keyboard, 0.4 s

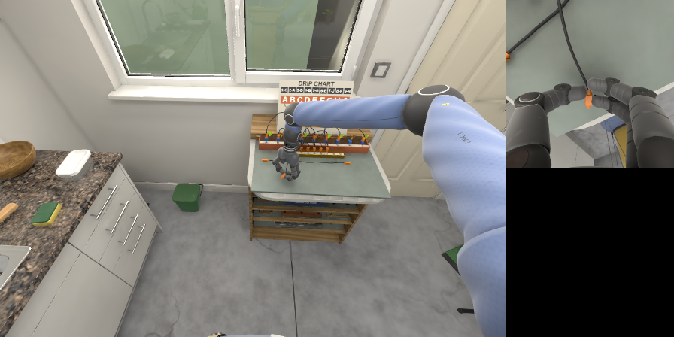R 163 832 733, -1 100 0, 76 1 -65, 3, tips 0 -16 158, 15 5 159, -15 14 160. Base. Camera 1715, 0 73 68, 100 0 0

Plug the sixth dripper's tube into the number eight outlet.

> d2 r3 w1 i1 q1 x3 index 0 -1 0 middle 0 -1 0
